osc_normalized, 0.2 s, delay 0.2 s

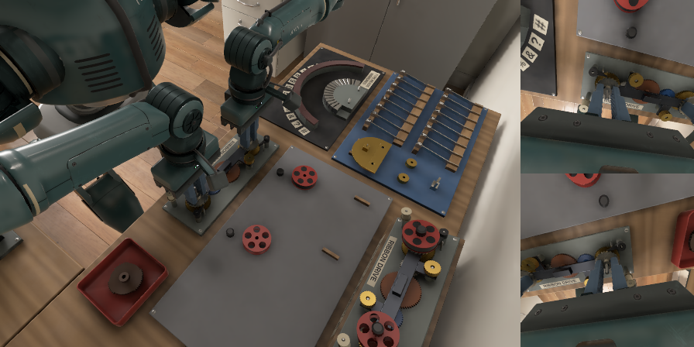R 333 -88 38, -1 0 -100, 0 -100 0, 15. L 334 80 38, -1 1 -100, 0 -100 -1, 15. Base. Camera 604 -290 550, -31 49 -81, 82 57 2

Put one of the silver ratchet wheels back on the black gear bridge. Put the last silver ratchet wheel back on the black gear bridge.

[0.000, 0.000, 0.000, 0.000, 0.000, 0.000, 0.51, 0.000, 0.000, 0.000, 0.000, 0.000, 0.000, 0.50, 0.000, 0.000, 0.000]
